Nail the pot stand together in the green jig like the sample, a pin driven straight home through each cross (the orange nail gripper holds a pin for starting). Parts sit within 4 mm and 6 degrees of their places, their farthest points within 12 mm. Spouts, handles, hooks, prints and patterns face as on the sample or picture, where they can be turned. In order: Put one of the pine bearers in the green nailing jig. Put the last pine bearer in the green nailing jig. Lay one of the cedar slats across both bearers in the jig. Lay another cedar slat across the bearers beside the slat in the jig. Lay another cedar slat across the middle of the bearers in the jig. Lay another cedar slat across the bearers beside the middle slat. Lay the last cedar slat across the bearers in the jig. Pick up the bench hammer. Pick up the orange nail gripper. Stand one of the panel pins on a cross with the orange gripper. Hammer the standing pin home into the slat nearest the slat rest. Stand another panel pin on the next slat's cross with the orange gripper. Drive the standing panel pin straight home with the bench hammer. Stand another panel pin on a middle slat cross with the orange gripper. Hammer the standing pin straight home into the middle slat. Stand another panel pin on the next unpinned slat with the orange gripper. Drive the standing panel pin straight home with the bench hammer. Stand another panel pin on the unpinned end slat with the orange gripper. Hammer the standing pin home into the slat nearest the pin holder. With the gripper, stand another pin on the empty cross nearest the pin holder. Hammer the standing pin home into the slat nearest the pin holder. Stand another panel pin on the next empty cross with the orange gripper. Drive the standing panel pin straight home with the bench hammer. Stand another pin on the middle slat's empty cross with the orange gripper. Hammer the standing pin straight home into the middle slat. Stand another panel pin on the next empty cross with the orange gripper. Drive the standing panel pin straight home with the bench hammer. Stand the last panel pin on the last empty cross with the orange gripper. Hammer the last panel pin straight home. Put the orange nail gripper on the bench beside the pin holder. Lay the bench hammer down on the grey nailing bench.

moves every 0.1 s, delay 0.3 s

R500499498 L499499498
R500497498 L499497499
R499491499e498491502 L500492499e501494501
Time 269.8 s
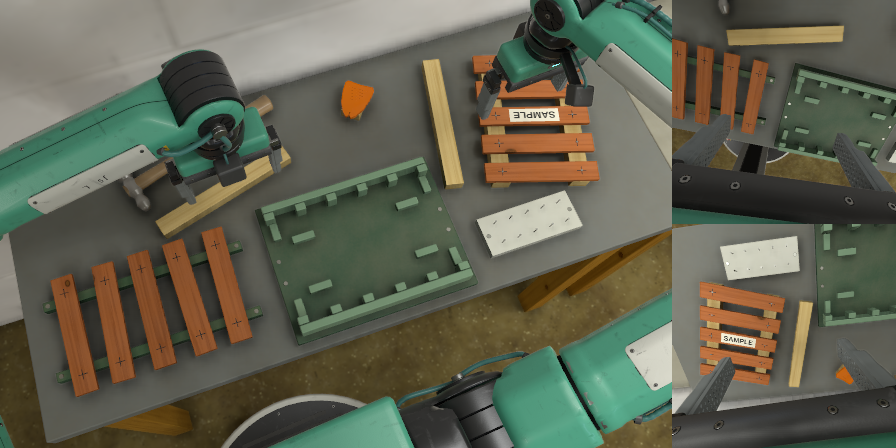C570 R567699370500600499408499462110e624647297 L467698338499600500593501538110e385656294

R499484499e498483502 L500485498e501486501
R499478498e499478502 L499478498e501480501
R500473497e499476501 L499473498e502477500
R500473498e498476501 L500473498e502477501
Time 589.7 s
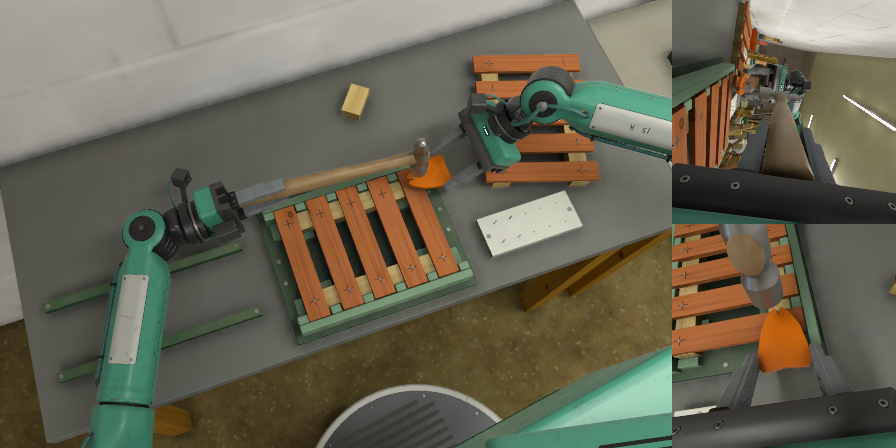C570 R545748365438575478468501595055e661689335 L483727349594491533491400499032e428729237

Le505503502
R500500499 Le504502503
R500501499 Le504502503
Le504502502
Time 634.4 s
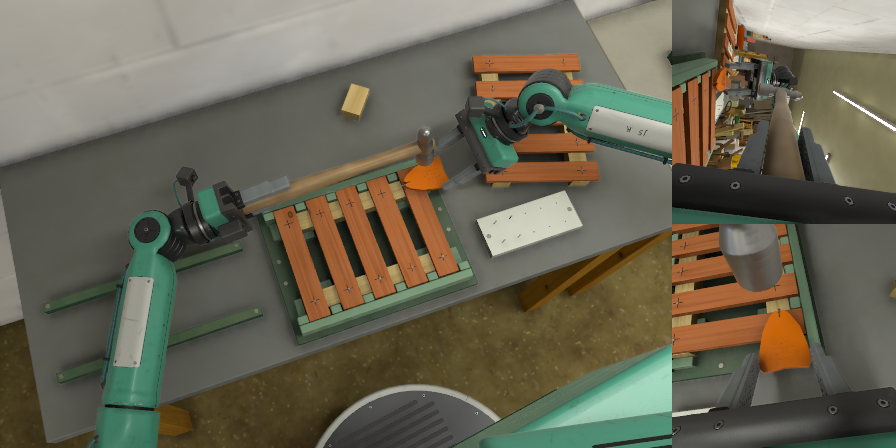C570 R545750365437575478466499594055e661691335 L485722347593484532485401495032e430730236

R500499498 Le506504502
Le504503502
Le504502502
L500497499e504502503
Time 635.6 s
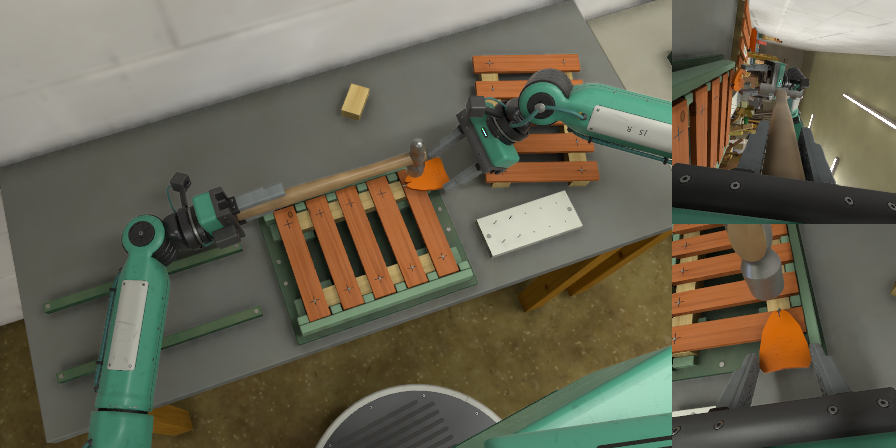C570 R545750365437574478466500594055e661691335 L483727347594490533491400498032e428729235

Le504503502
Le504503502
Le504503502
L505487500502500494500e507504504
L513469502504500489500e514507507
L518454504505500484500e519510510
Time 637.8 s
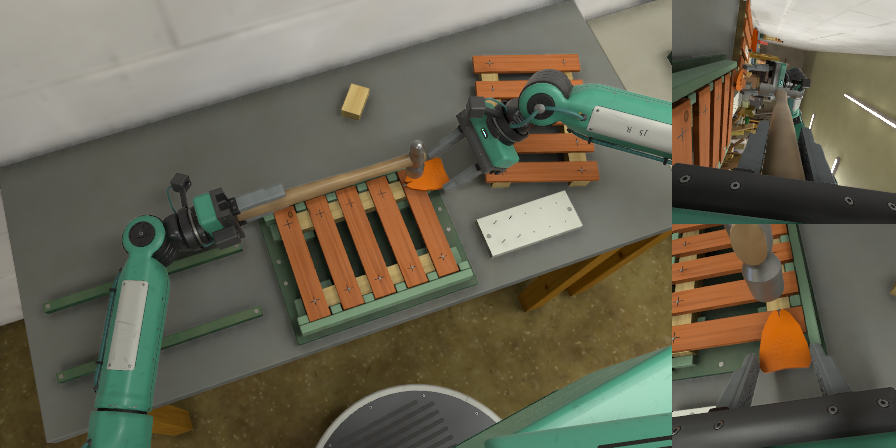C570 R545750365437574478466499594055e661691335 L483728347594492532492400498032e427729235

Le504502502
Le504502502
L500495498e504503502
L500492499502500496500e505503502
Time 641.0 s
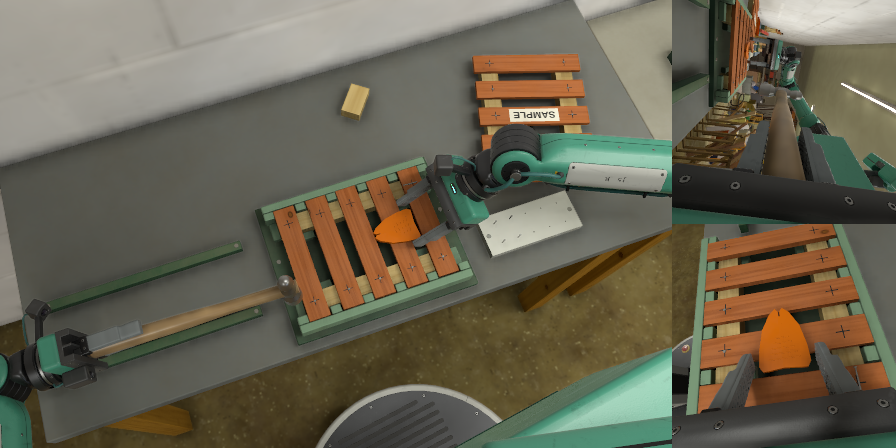C570 R531750342436574478466499594065e657696336 L433727293594491532492400497032e411715189

R510484502 L501498499
R505492500
hold
hold
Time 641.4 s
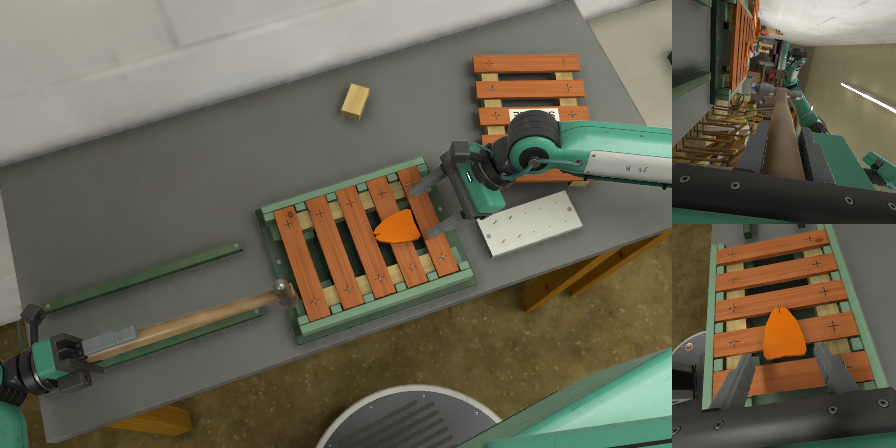C570 R536743343436574478467499594065e661691335 L432727293594491532492400497032e411715188

hold
hold
hold
R501500500 L502497500
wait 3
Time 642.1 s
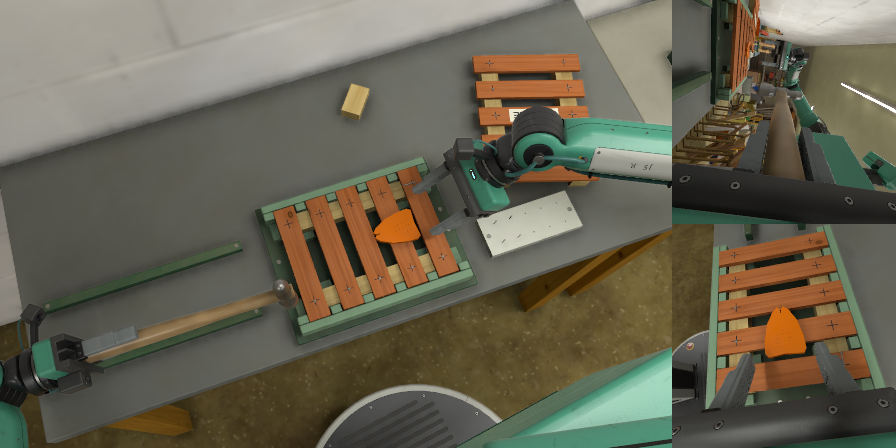C570 R537742343436574478467499594065e662690335 L432727293594491532492400497032e411715188

Re498494504
Re498486508
Re498482510
Re497482510 L501498499
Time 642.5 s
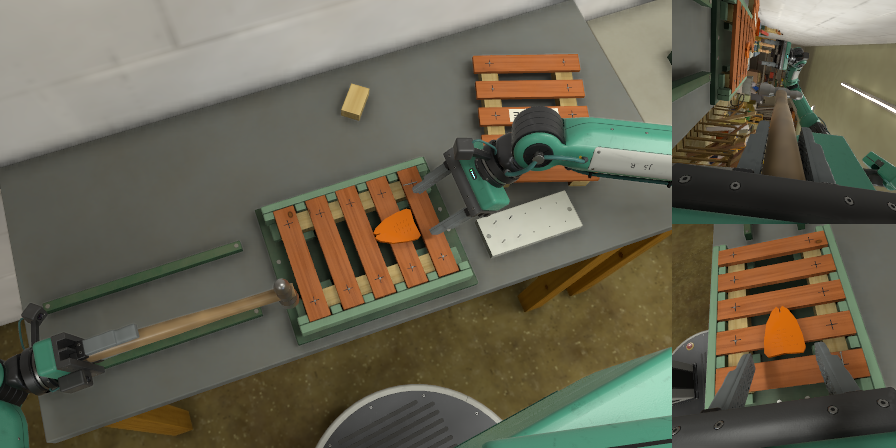C570 R537742344436574478467499594065e662690335 L433727293594491532492400497032e411715188

Re497481510
Re496481510
R500498499e495482510
Re495483509
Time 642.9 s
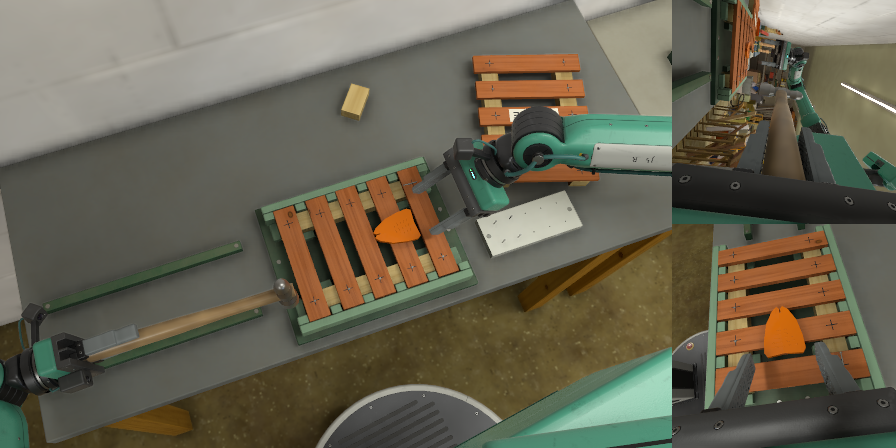C570 R537742344436574478467499594065e662683338 L433727293594491532492400497032e411715188

Re494482509
Re494481509 Le502503501
Re493482509 Le502504501
Re493482509 Le502504501
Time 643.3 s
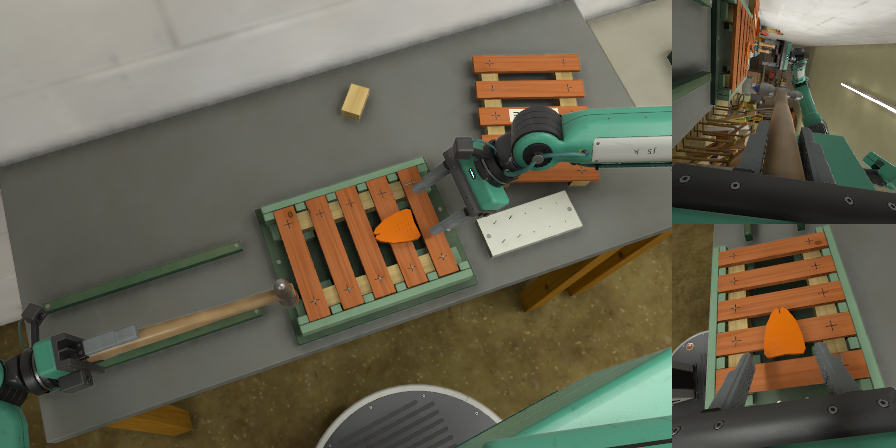C570 R537742344436574478467499594065e661675342 L433727293594491532492400497032e411715188

Re492482509 Le503504502
Re493485507
hold
hold
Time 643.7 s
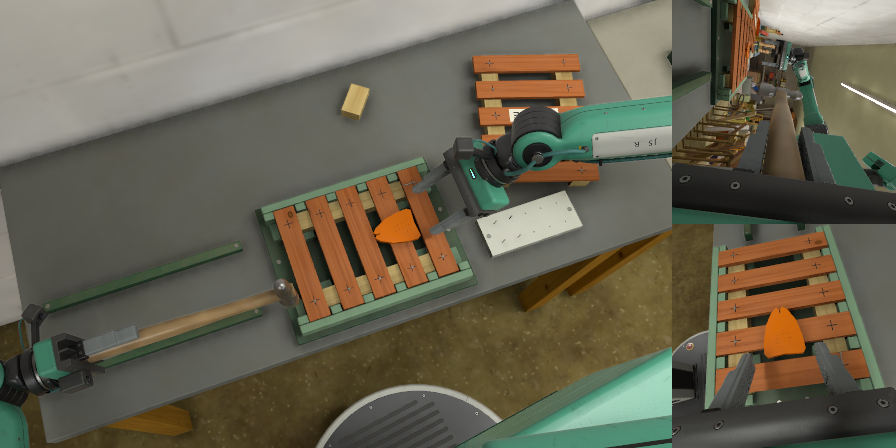C570 R537742344436574478467499594065e658667345 L433727293594491532492400497032e411715188

hold
R501488498
R501476499500500500460
R500470501501500497460
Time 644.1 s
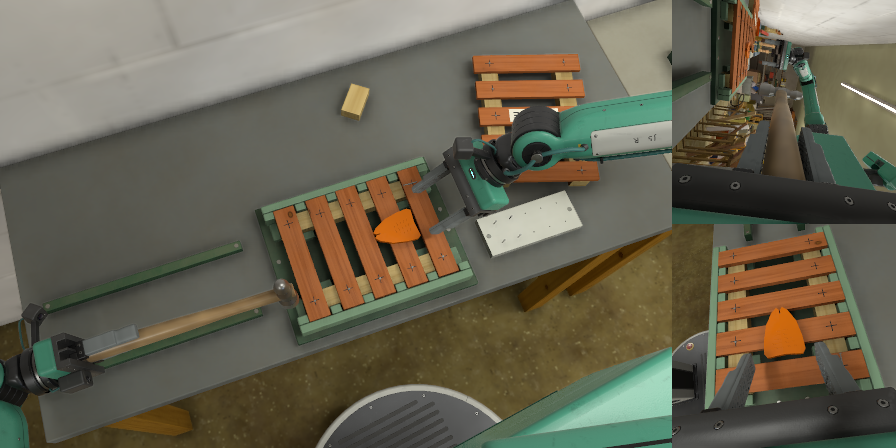C570 R537742344436574478467499594065e657663347 L433727293594491532492400497032e411715188

R499472502502500493462e493481506
R498483504503500488500
R498494505505501484500
R498501507506501483500
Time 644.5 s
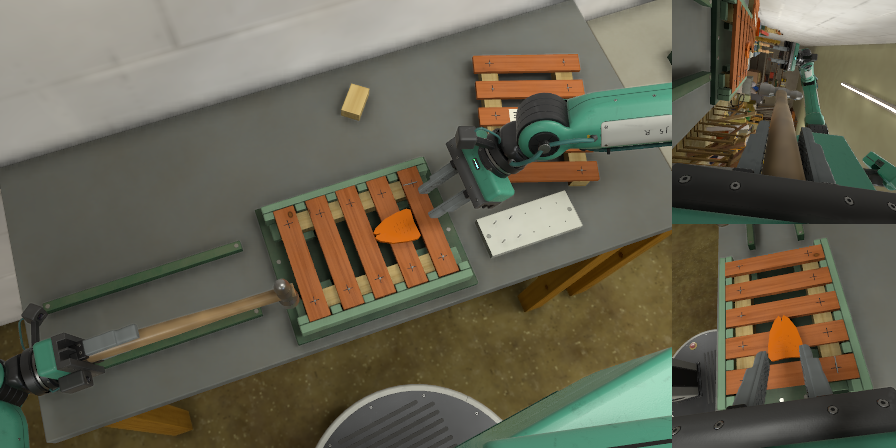C570 R537732344438576479467500594022e658660346 L433727293594491532492400497032e411715188

R499501507506501483500
R499501507505501483500
R499501507505501483500
R499501507506500483500
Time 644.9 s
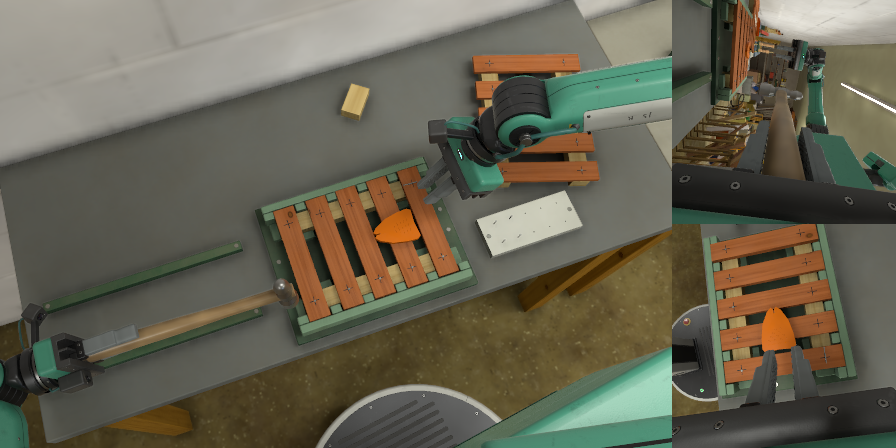C570 R536730347457589485468500595016e650653352 L432728293594491532492400497032e411715188

R500500507506500483500
R500500507506501482500e459484512
R500499507506501482500e456483510
R499499507505501483500
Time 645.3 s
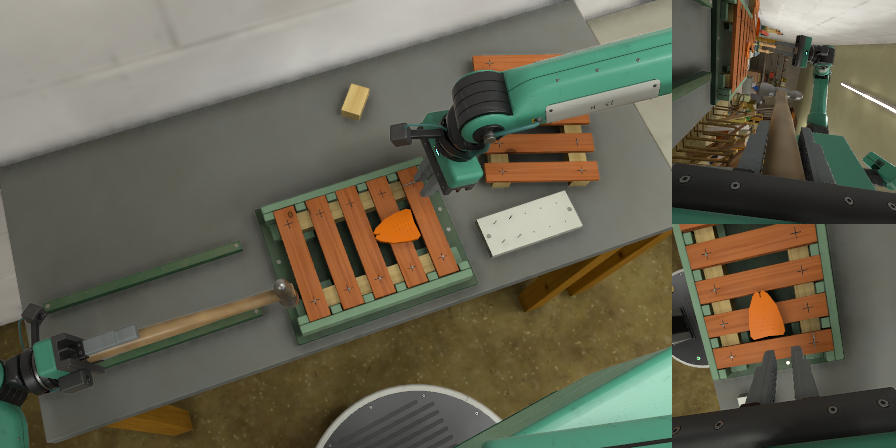C570 R535731351481598493468501595016e636647358 L433727293594491532492400497032e411715188

R499499507505500483500
R500499507506500483500
R500498507506501483500
R500498507506501483500
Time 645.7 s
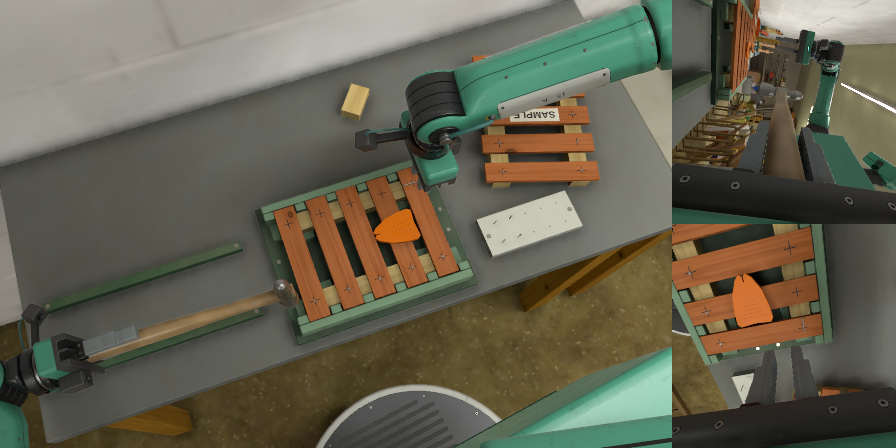C570 R535731354507600501470501595016e619641362 L432728293594491532492400497032e411715188

R500498507506501483500
R500498507505500482500
R500498507505500483500
R500502506505501484500
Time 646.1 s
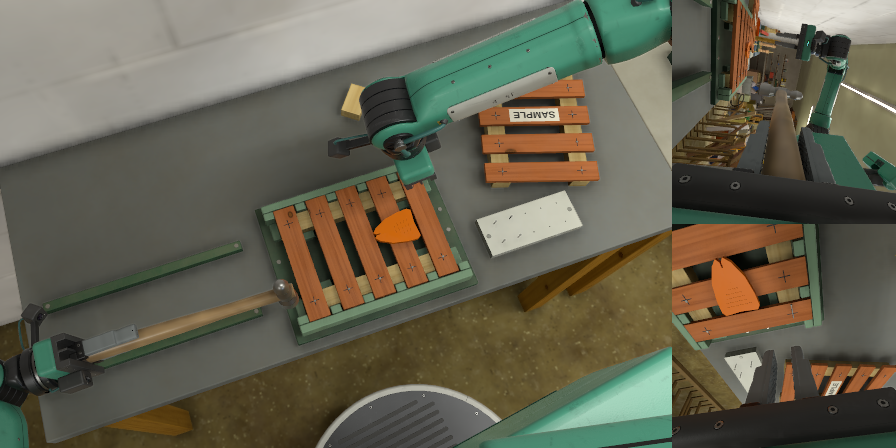C570 R534731357532594509471501596016e602637364 L432728293594491532492400497032e411715188

R500509505505501486500
R501524503504500490500
R502536502e477522498
R502536500501500499500e485521499
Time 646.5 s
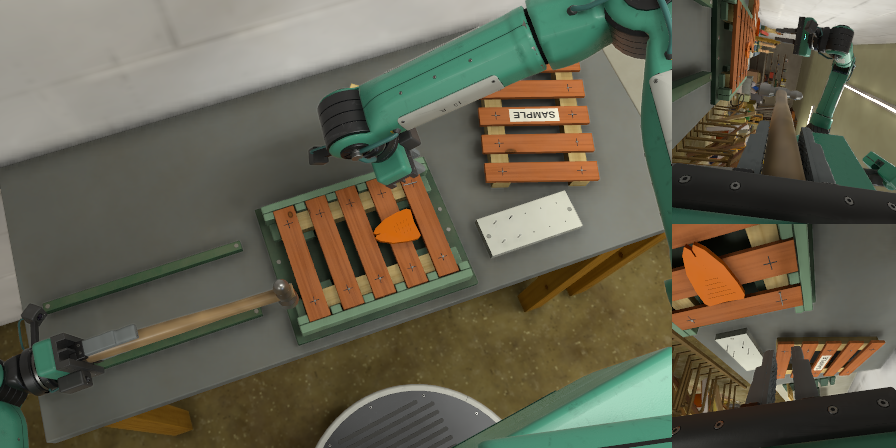C570 R534731361554583515472501596016e586637363 L432728293594491532492400497032e411715188

R502526499500500500500e492520500
R501513499e496512500
R501504499
hold
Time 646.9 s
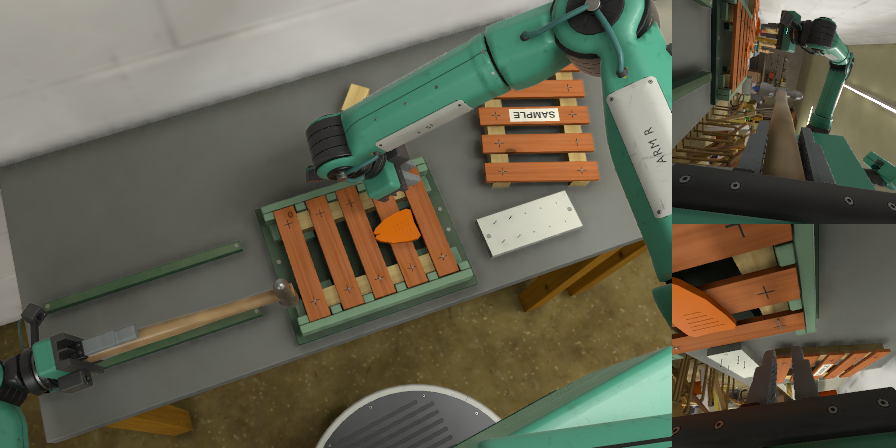C570 R533744361560578517473500596016e576645362 L432727293594491532492400497032e411715188

hold
R501503500
R501507500
R501509499500499501500
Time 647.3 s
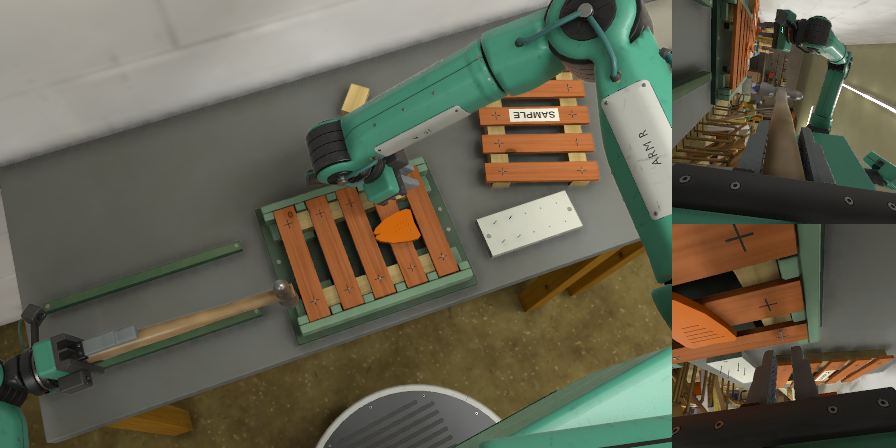C570 R533747361560578517472500596016e575648362 L432728293594491532492400497032e411714188

R501508499
hold
hold
hold
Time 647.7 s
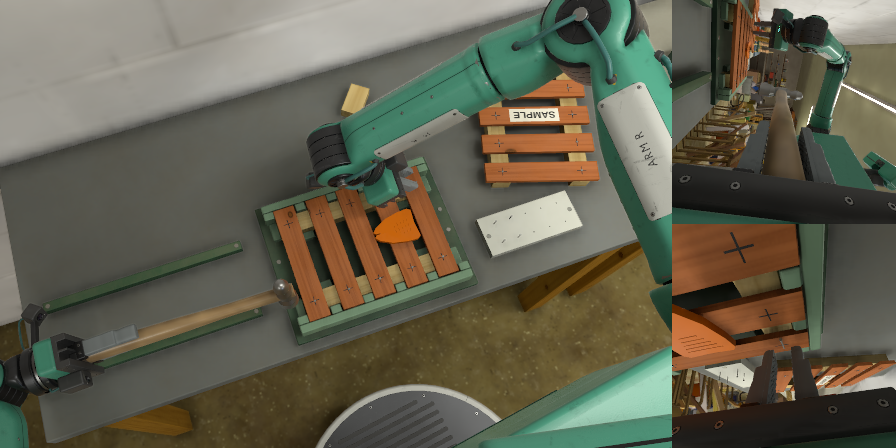C570 R533750361559579517472500596016e575650362 L432728293594491532492400497032e411714188

R501501499
hold
hold
hold
R502500500
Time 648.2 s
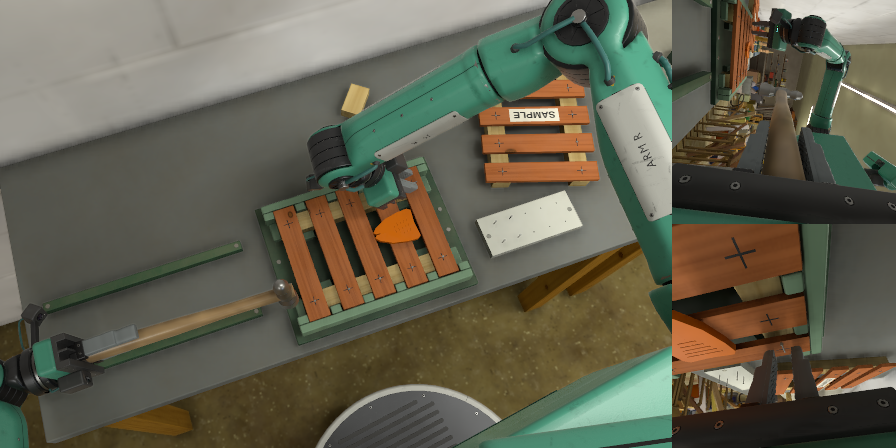C570 R533751361559579517472500596016e574651362 L432728293594491532492400497032e411714188

R502501500
hold
hold
hold
R501500499
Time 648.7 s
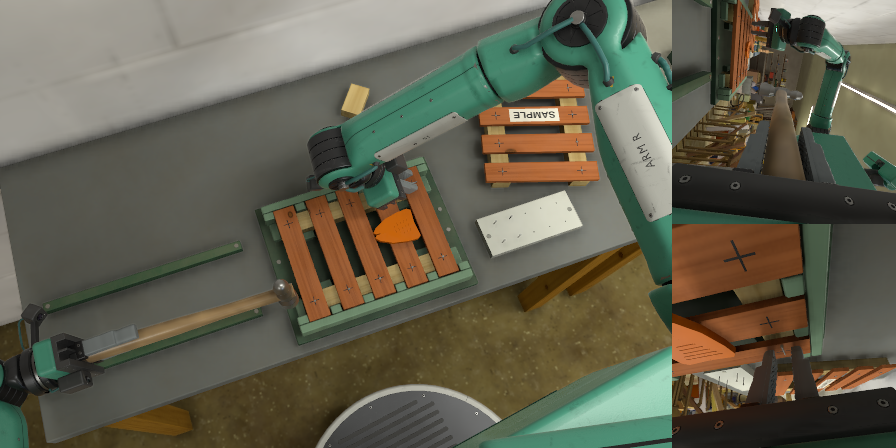C570 R533752361559579517472500596016e574651362 L432728293594491532492400497032e411714188

R501501499
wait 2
R501501500
R501502500
hold
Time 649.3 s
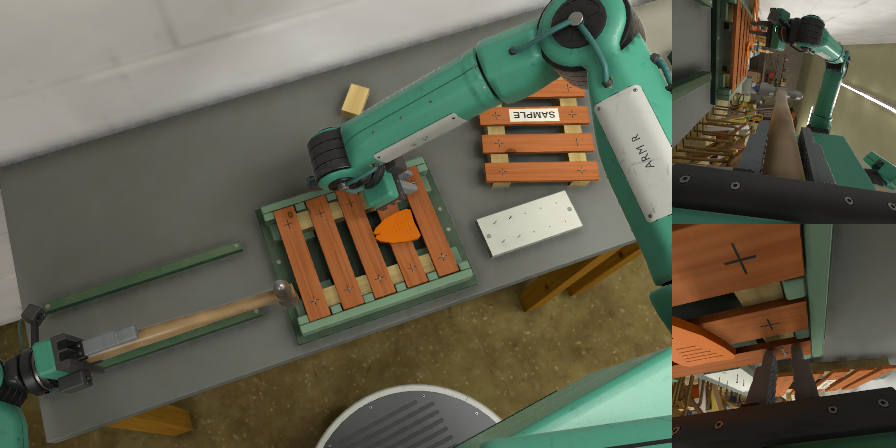C570 R533752361559579517472500596016e574651362 L432728293594491532492400497032e411714188

hold
R502502500500500501484
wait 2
R502503500500500500500
hold
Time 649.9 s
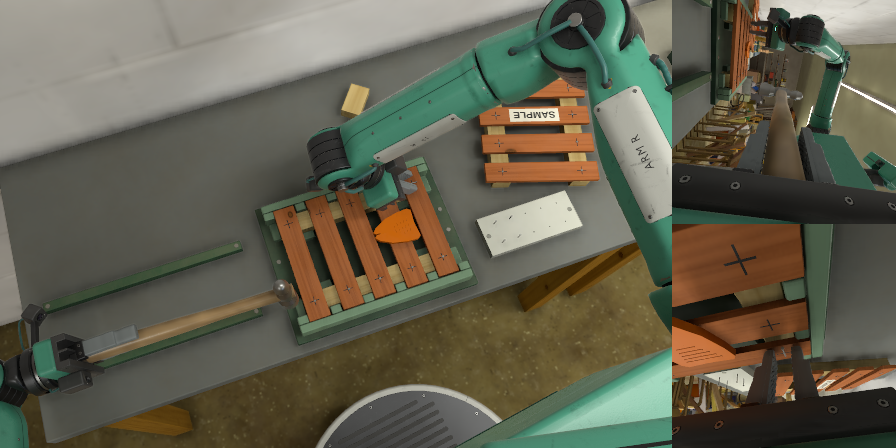C570 R533752361559579518472500596013e574651362 L432728293594491532492400497032e411715188

hold
hold
hold
R502500500
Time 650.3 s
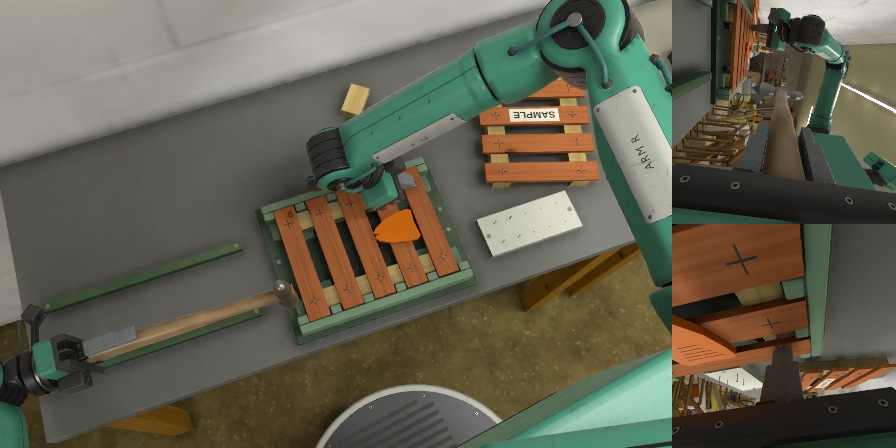C570 R533751361559578518471500596000e574651362 L432728293594491532492400497032e411715188

R502493500
R502485500
R502479499
R502480498
R501482499
R501488500
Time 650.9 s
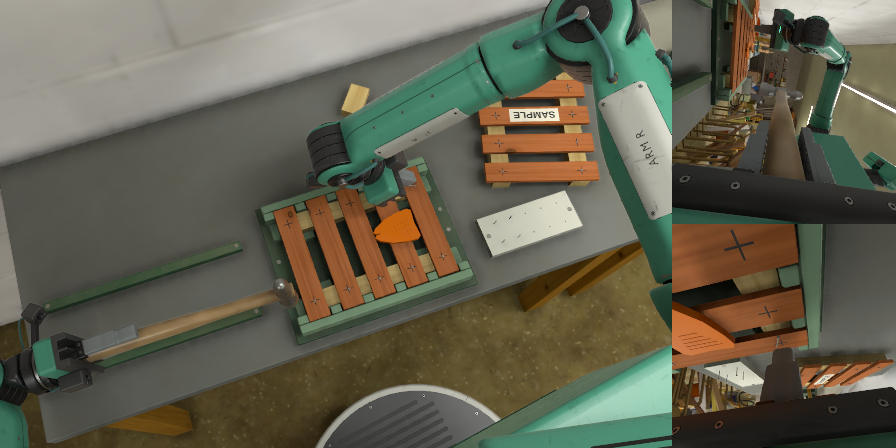C570 R533748361559579518472500596000e575649362 L432728293594491532492400497032e411715188

R501494500
hold
hold
R502505499500506500514
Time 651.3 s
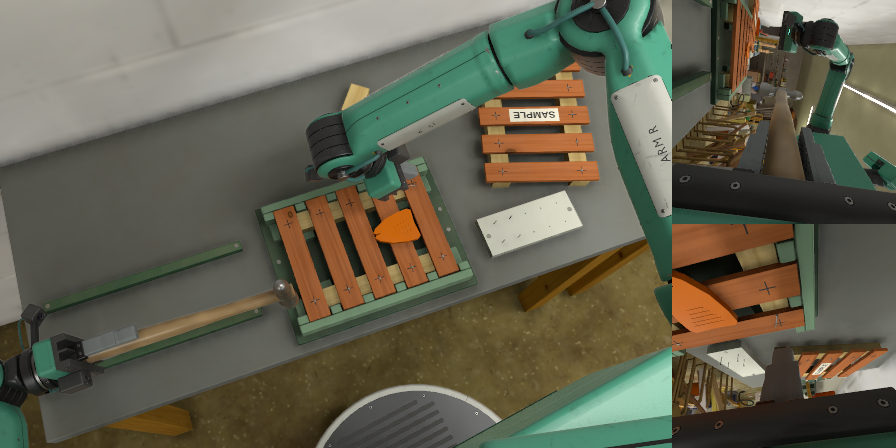C570 R533741361559579518471500596000e577645362 L432728293594491532492400497032e411714188

R503511498500511500500
R504515497500514500500
R503516497500515500500
R503516498500510501500
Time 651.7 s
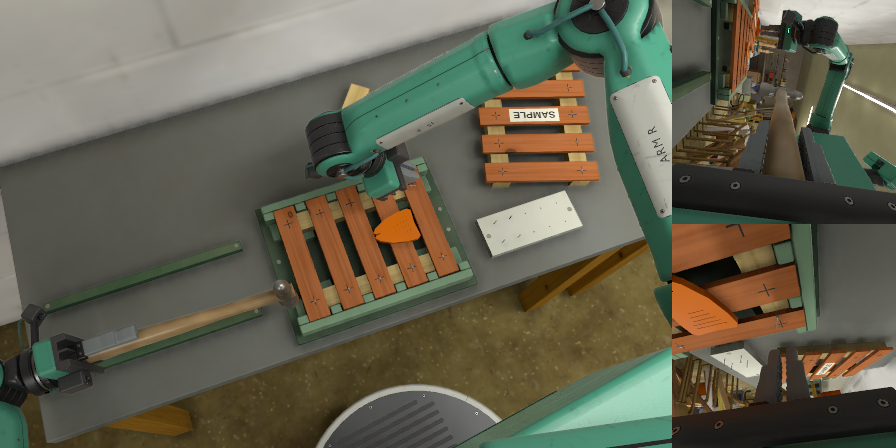C570 R533743361560579514477500597014e577645362 L432727293594491532492400497032e411714188

R502514498500504501500
R502508499
hold
hold
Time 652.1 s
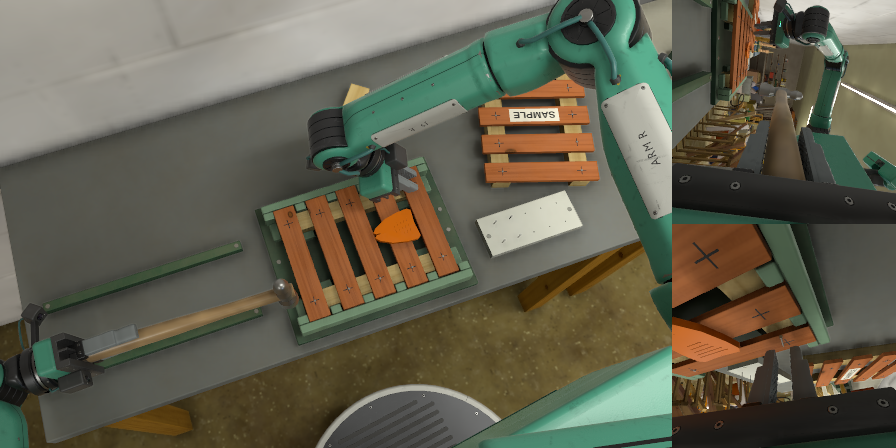C570 R534750360561579504494500600014e577652362 L432728293594491532492400497032e411714188

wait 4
R502499500
hold
hold
hold
R500500499
R500501499
hold
R501500500
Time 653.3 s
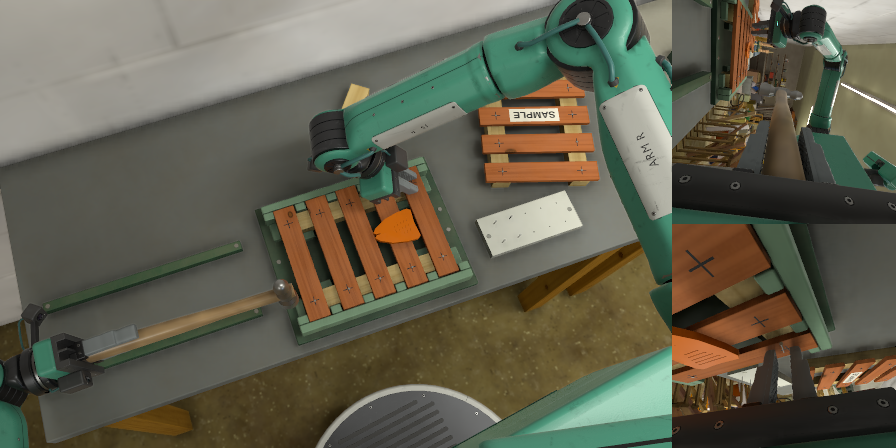C570 R534751360561579504494500600014e577653362 L432728293594491532492400497032e411714188

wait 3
R502500499
hold
hold
R501500500500501500500
R501501500
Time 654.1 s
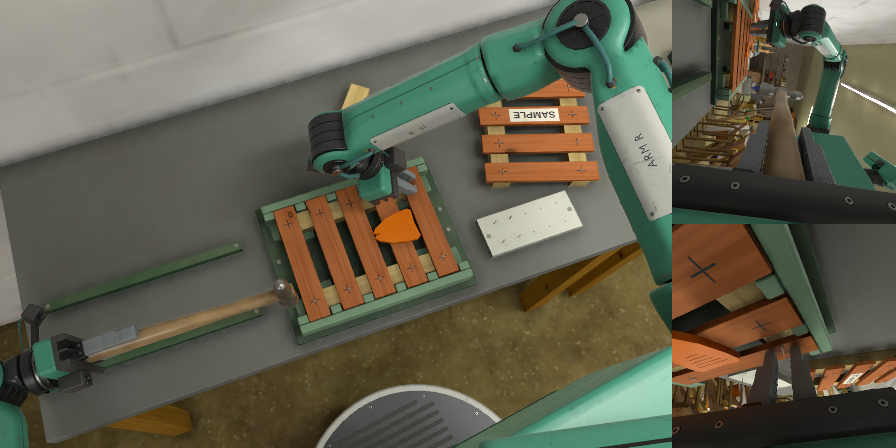C570 R534752360561579504494500600014e576654362 L432728293594491532492400497032e411714188

hold
hold
R501501499500500500486
hold
R502501500
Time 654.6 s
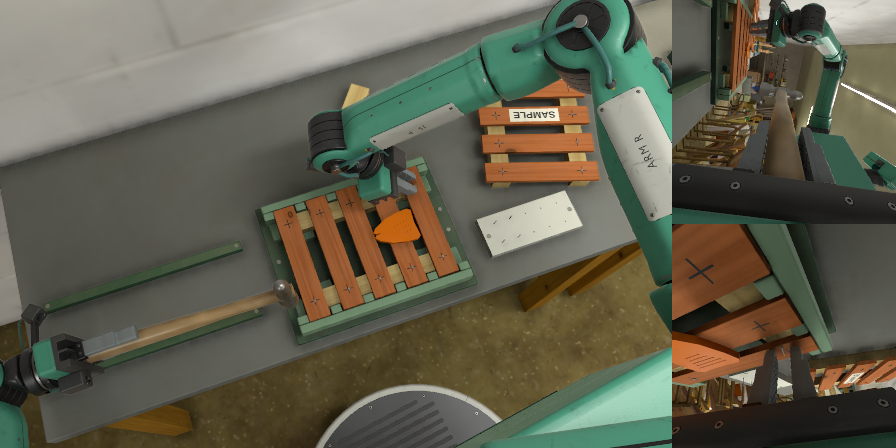C570 R534752360561579503495500600014e576654362 L432728293594491532492400497032e411714188

hold
hold
hold
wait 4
R502499500
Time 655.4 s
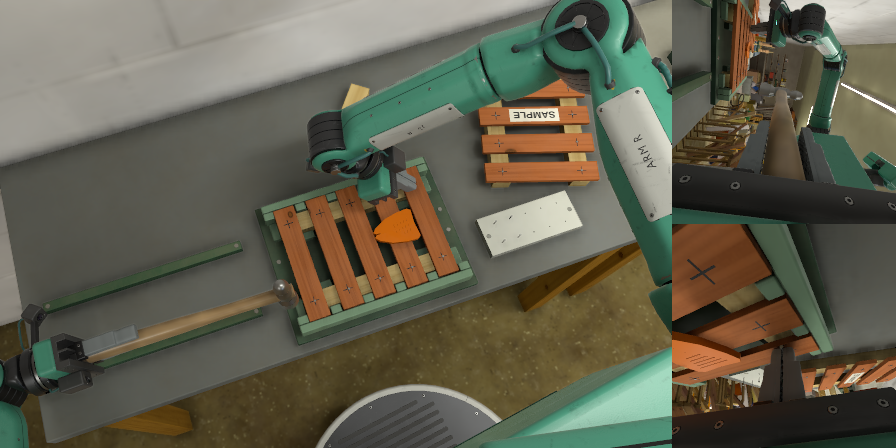C570 R534752360562579503495500600000e576654362 L432728293594491532492400497032e411715188

R502496500
R502491500
R501486499
R501484499
R501484499
R501490499e497492499
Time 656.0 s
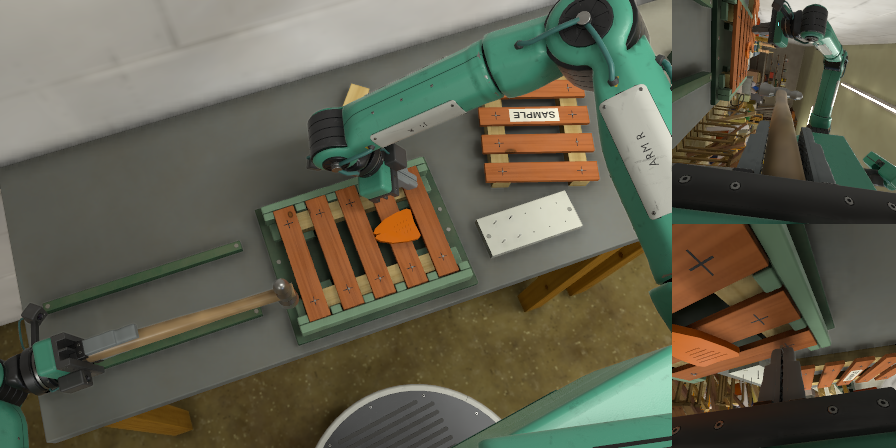C570 R534750360562579503495500600000e577653362 L432728293594491532492400497032e411714188

Re497496499
R501499500
hold
R503499499500499501500
